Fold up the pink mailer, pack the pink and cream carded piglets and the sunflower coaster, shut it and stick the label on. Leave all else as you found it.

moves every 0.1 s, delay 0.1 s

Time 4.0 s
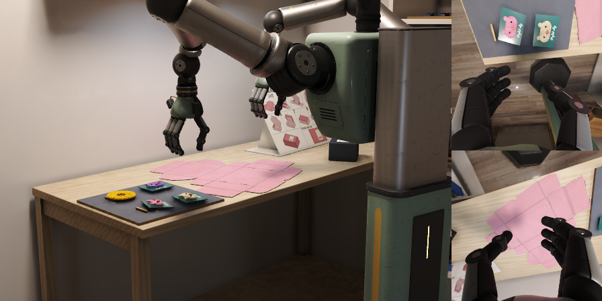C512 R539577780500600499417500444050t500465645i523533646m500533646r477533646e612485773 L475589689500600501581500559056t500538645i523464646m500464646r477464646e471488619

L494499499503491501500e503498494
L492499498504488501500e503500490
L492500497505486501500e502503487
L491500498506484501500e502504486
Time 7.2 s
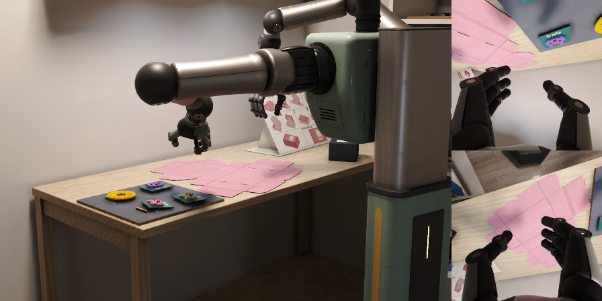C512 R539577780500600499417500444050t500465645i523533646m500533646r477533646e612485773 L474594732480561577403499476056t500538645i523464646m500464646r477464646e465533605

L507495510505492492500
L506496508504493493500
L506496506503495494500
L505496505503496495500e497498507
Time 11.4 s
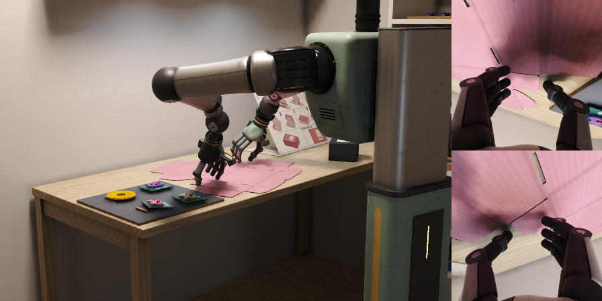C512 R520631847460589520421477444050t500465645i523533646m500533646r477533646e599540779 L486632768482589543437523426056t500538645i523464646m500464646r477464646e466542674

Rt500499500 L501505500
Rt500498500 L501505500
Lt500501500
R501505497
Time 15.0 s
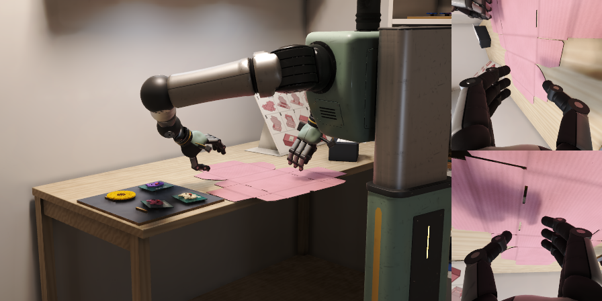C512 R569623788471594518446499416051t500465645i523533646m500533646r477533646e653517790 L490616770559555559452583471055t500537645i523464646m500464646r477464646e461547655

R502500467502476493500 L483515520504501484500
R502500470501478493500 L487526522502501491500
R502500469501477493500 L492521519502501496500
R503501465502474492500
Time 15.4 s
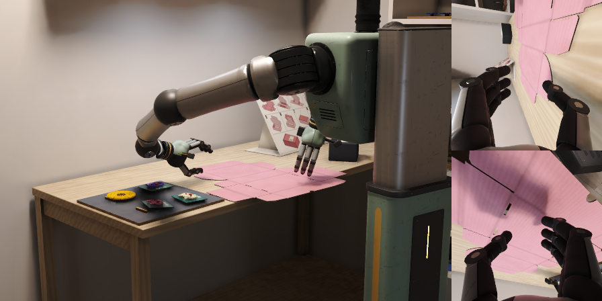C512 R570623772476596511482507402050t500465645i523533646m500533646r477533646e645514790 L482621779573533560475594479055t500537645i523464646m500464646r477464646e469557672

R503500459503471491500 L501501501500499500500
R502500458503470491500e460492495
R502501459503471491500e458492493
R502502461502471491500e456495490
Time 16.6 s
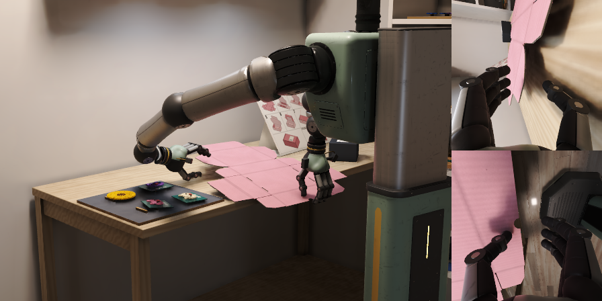C512 R573640740495600506564508424051t500465645i523533646m500533646r477533646e608523784 L481624781573531561476595479055t500537645i523464646m500464646r477464646e473560676

R499511503e502514502 L526502516507500502500
L529502518508501502500
R501502501t500498501 L529501519508500503500
Rt500497501 L529501518508500503500
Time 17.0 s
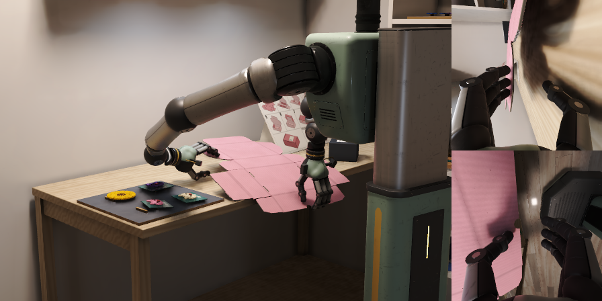C512 R572644740495600506564508424048t500468644i523533646m500533646r477533646e609526784 L490624787572528563474596488055t500537645i523464646m500464646r477463646e475563678

L522501513506500502500
Rt500496501 L512501507503500501500r500501500
Rt500496501
Rt500495501
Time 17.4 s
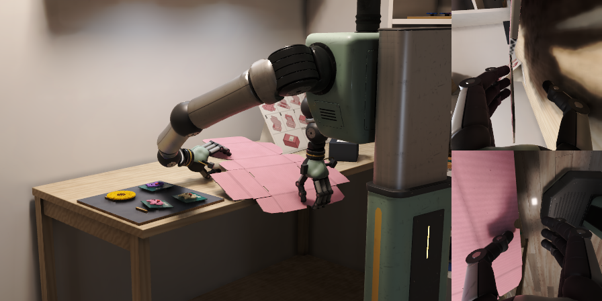C512 R572644740494600507564509424048t500468645i523533646m500533646r477533646e609526784 L498625794572524565471596496056t500537645i523463646m500464646r477464646e478566680

hold
Rt500495501 L501499499501500501500t500496500r500503500
Rt500494501 L501498499503500502500t500495500r500505500
L501498499505500503500t500495500
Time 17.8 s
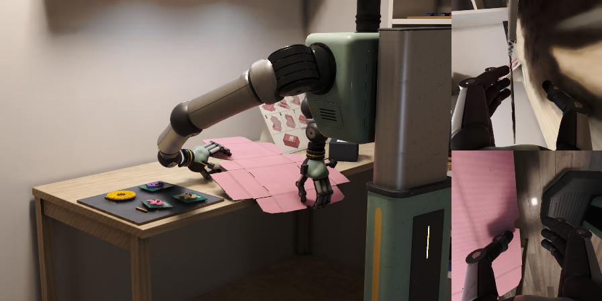C512 R572644740494600506564509424048t500467645i523533646m500533646r477533646e609526784 L498625793572524566470595497055t500536645i523463646m500464646r477464646e478566680

L502498498506500504500t500495500r500499500
R501490503t500494501 L502498498505500504500t500495500
R501471506 L501498499505500503500t500495500r500498500
R499462515503500502500t500494501 L502497499506501503500t500494500i500501500
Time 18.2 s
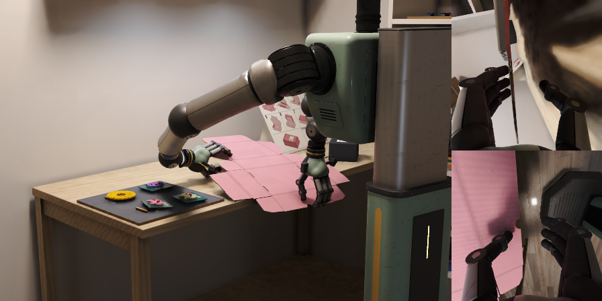C512 R572639741495600507564508424052t500464645i523533646m500533646r477533646e611522784 L499624793570522567465593506049t500530645i523463646m500464646r477465647e476567677

R497468527508500506500t500497500 L502497498506501503500t500494500i500499500
R496478536511500509500t500502499 L502497498505500504500t500499499i500501500r500501500
R495484541513500511500t500504499 L502497498505500504500t500496499i500503500m500503500r500503500
R494487543514500512500e529503508 L502497499505500503500t500492497i500506499m500506499r500506499
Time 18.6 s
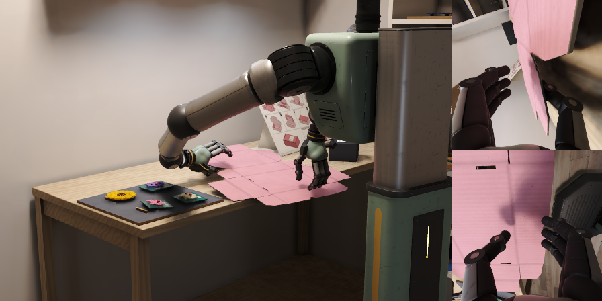C512 R570629754485597518563524426053t500462645i523533646m500533646r477533646e617514786 L499624793570521569460591512045t500527645i523464646m500464646r477465647e476567676

R494489543515500512500e532509509 L501498499506500503500t500487496i500508499m500508499r500508499
R494489543515500512500e534514508 L501498499504500503500r500506499
R494489542515500512500e538518507 Lt500491498i500506500m500506500r500506500
R495497537513500511500e537522506 L501498499501500500500t500493499i500505500m500505500r500505500
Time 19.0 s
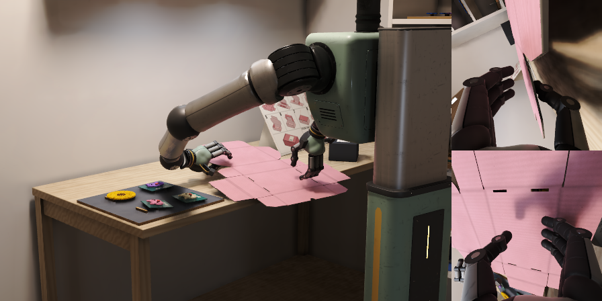C512 R566624773468587538556549434051t500465645i523533646m500533646r477533646e631517789 L499623793569520570456588518027t500516642i523471646m500471646r477472646e476568675

R496511531510500509500e537531503 L501498499t500494499i500505500m500505500r500505500
R498517520507500506500e529533502 Lt500494499i500505499m500505499r500505499
R501513508 Lt500495499i500505499m500505499r500505499
R500508501 Lt500495499m500504499r500504499
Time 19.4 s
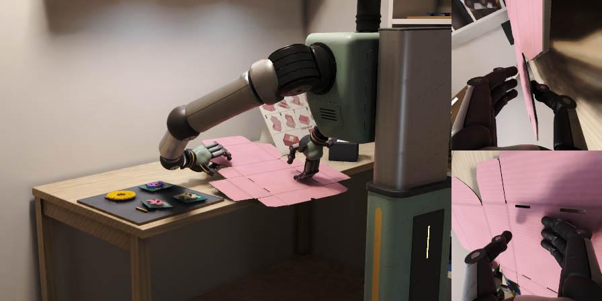C512 R564628785459577548550563441049t500465645i523532646m500532646r477531646e645528791 L499623793569519570457588519016t500511641i523477645m500477645r477478645e475568674

R500508499 Lt500495499i500504500m500504500r500504500
R499508500m500503501 Lt500495499
Ri500504502m500504502r500505502 Lt500495499i500503500m500503500r500503500
Ri500505502m500506502r500507502 Lt500495499i500503500m500503500r500503500
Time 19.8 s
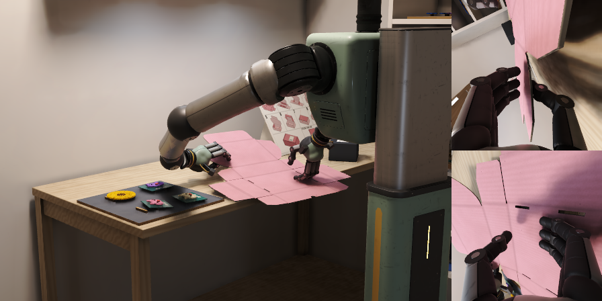C512 R564628785459577548550564441046t500465645i523530645m500529645r477529645e647530791 L499623792569519570457588519009t500508641i523481645m500481645r477482645e476568675

R499506500501500500500i500506502m500507502 Lt500495499i500503500m500503500r500503500
Ri500507502m500508502r500509502 Lt500495498
Ri500507502 Lt500494498i500503500m500503500r500503500
Ri500508502m500509503r500510503
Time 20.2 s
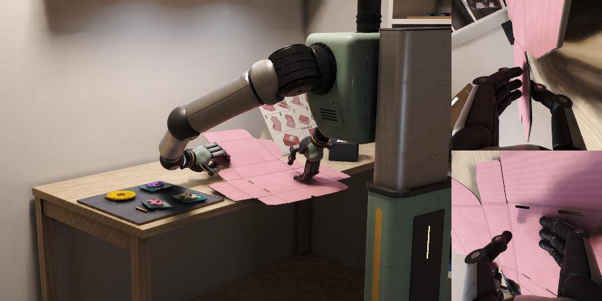C512 R564628785459577548550563441047t500465645i523530646m500529646r477529645e646530791 L499623792569519570457588519004t500506641i523484645m500484645r477485645e476568675

Ri500508502m500510502r500511503 Li500502500m500502500
Ri500509502m500510502r500511503 L502495498503500502500t500495499i500502500m500502500r500502500
Rm500510502r500512502 L505490496507500505500t500494498r500503499e493494492
Ri500509502m500510502 L507485492512501509500i500502499m500502499
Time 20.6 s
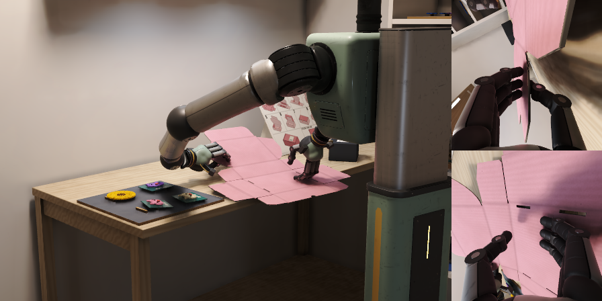C512 R564628785459577548550564441048t500465645i523531646m500531646r477530646e646530791 L499622792569518571455587521001t500505642i523486645m500486645r477486645e475568674

Rm500511502r500512502 L510481489517501512500t500493497i500502499m500503499r500503499
Rr500513502 L513481486519502513500
Ri500509501 L515481484520502514500m500502500
Ri500509501m500511501 L516482483520502514500r500504499
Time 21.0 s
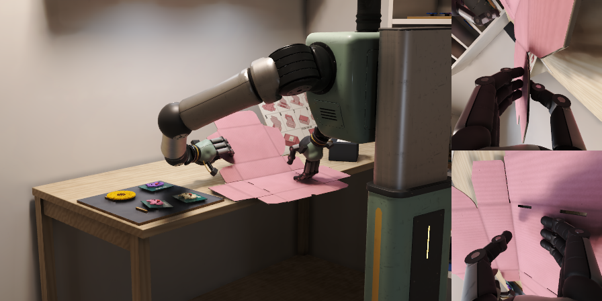C512 R564628785459577549550564441049t500465645i523532647m500532647r477531647e646529791 L503614787567513573441569542000t500504642i523487644m500487645r477486645e470565666

Rr500513501 L517485482520503514500
Rr500513501 L518487481520504514500
L519489481520505513500i500501500
Rm500510501 L519491480520507513500
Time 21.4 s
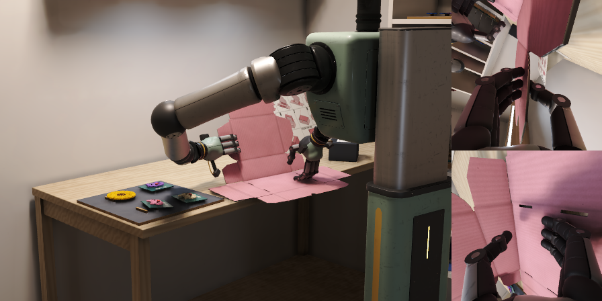C512 R564628785459577549550564441050t500465645i523533647m500533647r477533647e646529791 L509608780568506573431540561000t500504642i523487644m500487645r477486645e467563658

Rm500510501r500513501 L519493480520507514500i500501500
L520496480520506514500
R501508498 L521498479519504515500
L521500479519502515500
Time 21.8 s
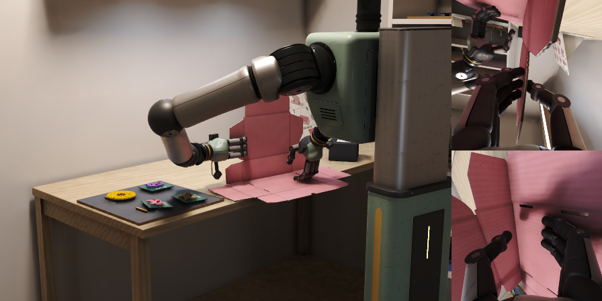C512 R564628785459577549550564441051t500465645i523534647m500533647r477533647e646530791 L516605771574500568432505574000t500504642i523488644m500487645r477486645e465561654

Ri500507500 L521502479519501515500e497495493
L521506480518500515500i500501500e497495495
L522508481518500515500
L519509483516500513500r500505499
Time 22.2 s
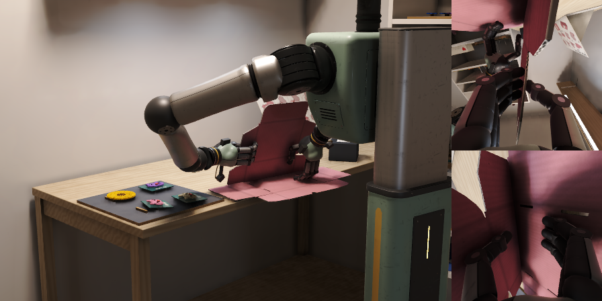C512 R564628785459577549550564441051t500465645i523534647m500534647r477533647e647529791 L524607762574499567436470571000t500504641i523488645m500487645r477486645e464558650

Ri500505500 L516507488513501510500r500504499
Ri500505501m500509500r500511501 L512507492508501507500i500504499r500502499
Rm500509500r500511501 Lt500493497r500499500
Rt500498500i500504501m500509500 L507505499i500503499m500502499r500501500
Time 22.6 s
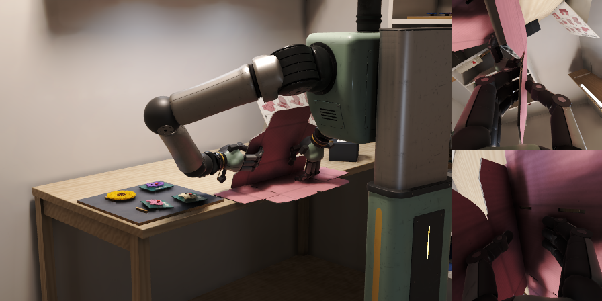C512 R564628785458577549550564442048t500467645i523534646m500533647r477533646e647530791 L527608757574498567441450564000t500505642i523487645m500488645r477490644e463558649

Rt500497500 Lt500492497
Li500502500
Rt500496500 L503502504495501497500t500496499i500501500m500501500r500500499
Rr500511502 L498498510489501492500t500500499i500500499m500499500r500499500
Rt500496500i500504501m500508501r500511502 L492495516485500489500t500501500i500499500r500499500
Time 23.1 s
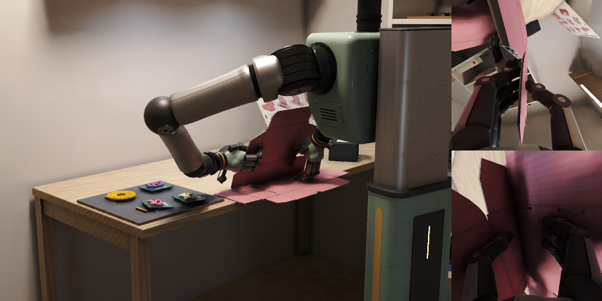C512 R564628785458576549550565442049t500467645i523534646m500534646r477533646e647530791 L527608758575498567441453565000t500505642i523487645m500488645r477489645e464558649

R499507500t500499500 L489493520483500487500t500502500m500499500r500499500
Rt500501500i500503501 L486493521482500485500i500499500m500499500r500498500
Rm500506501r500509502 L485494520482500485500t500502500i500498500m500498500
R498508500498500498500i500502501 L484497520482499486500t500507500i500495500m500494500r500494500
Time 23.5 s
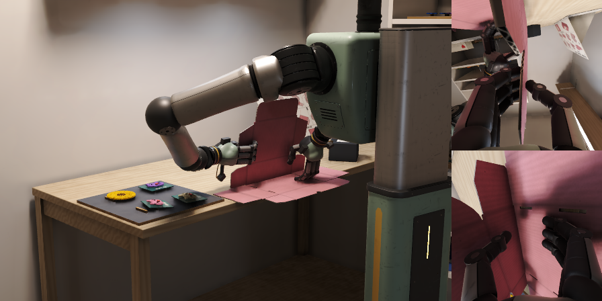C512 R564628785459577548550563441053t500464645i523535647m500535646r477535646e647530791 L521606766575499567434486574003t500507642i523485645m500487645r477488645e464560652

R497508502494500495500 L484499521482498486500t500517502i500490501m500490501r500490501
R496509503491500493500m500506502r500509502 L483502521481497486500t500524502i500487501m500487502r500486502
R496509503491500492500i500502501m500505502 L484503520481495486500t500528501i500486501m500486501r500485501
R496509503491501492500r500508502 L486505517483494488500t500528499i500486501m500486501r500486501
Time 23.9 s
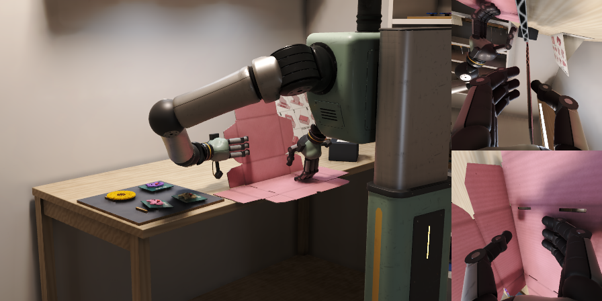C512 R564629786464584541554555436052t500465645i523534647m500534646r477534647e645527791 L515606774573501568432517572024t500520644i523477646m500478646r477479645e466562655

R497510503491501492500 L489506515485495490500t500518499i500491500m500491500
R497510503491500492500i500501500m500504501 L490506513487496492500t500502500i500496500m500496500r500496500
R497511503491500492500 L491505511489496493500t500494501i500501500m500500499r500500501
R497511502491501492500r500507502 L486504500492497495500t500492501m500501500r500501500e498495500
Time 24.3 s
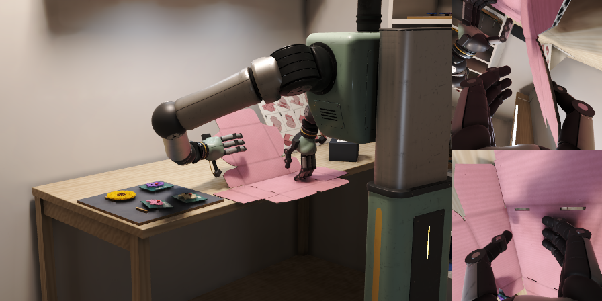C512 R563630787476593528560537430052t500465645i523534647m500535647r477535647e640525791 L509608781568506573433543560060t500543644i523465646m500466647r477466646e467563658

R498511502491501493500m500503501 L476502486496499498500i500502500e495494490
R498511501491500493500m500502501r500506502 L468501477498500499500e494495482
R498512501491500492500i500500499r500505501 L467501473e494495480
R498512501492500492500i500499500r500504501 L468500474499500499500
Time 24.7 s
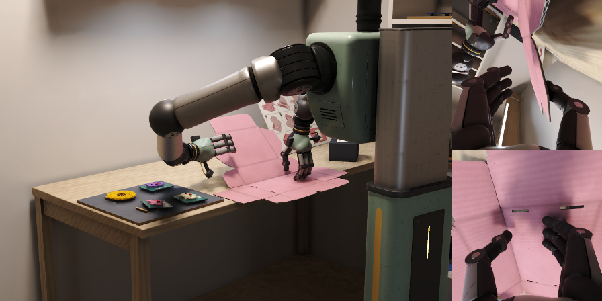C512 R562631788487598513564519425053t500465645i523535647m500535647r477535647e635524791 L499610776567508574434551554052t500536645i523466647m500466646r477467647e465562654

R498512501492501492500m500501501 L468500475
R499511499494501494500i500499500m500499500r500503501 L476500482499500500500
R500509498r500502501 L490500492
Rm500498500r500501501
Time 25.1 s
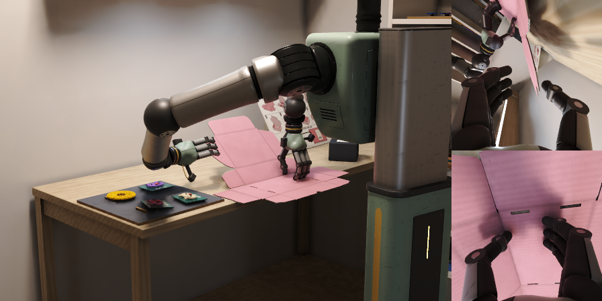C512 R561632789499600500565501424054t500465645i523534647m500536647r477537647e627525790 L486610766567509574434553553051t500535645i523467647m500467646r477467646e463559646

Ri500499500m500497500r500500501
Rm500496500
Rr500499501
Rm500495500r500499501 L500500500
Rr500498501 L500501501
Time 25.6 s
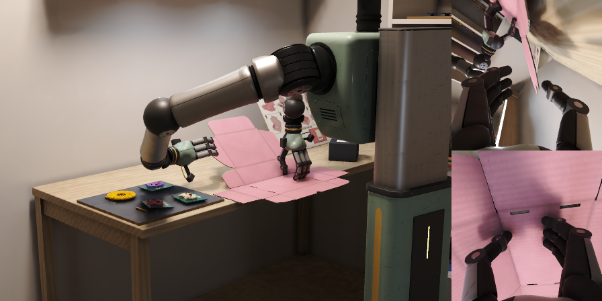C512 R561633789499600500565500424053t500465645i523533647m500536647r477536647e627525789 L486610766567509574434553553051t500535645i523467647m500467646r477467646e463559646

Rm500495500
Rm500494500r500497501
hold
Rm500494500
R500508498m500494500r500496501 L502499497498499501500
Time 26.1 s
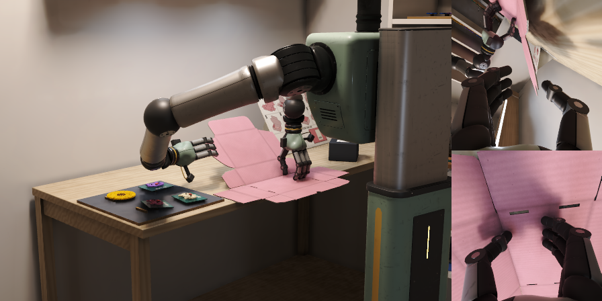C512 R561633789499600500565500424052t500465645i523532647m500535647r477535647e627525789 L486610766567509574434553553051t500535645i523467647m500467646r477467646e464559646

R500512498m500493500 L511498483492496507500
R501516498r500496500 L521498468485494514500
R501518498i500501500 L527499458481493518500
Rm500493500r500496501 L531500455479492520500
